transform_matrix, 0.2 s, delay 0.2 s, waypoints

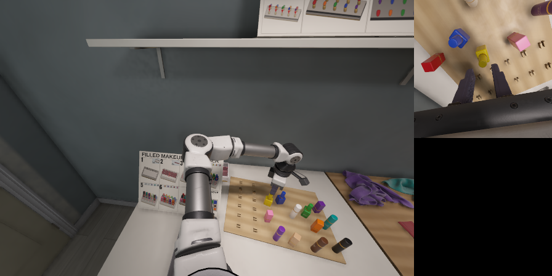R 689 -267 137, 0 0 -100, -90 44 0, 30. Base. Camera 258 9 713, 82 8 -57, 10 -99 0
matrix: -0.444 -0.896 0.001 0.689 -0.896 0.444 0.002 -0.267 -0.002 0.000 -1.000 0.137; gripper: 0.030
base: 0.000 0.000 0.000

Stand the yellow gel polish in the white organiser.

matrix: -0.442 -0.897 0.000 0.688 -0.897 0.442 0.000 -0.268 0.000 0.000 -1.000 0.133
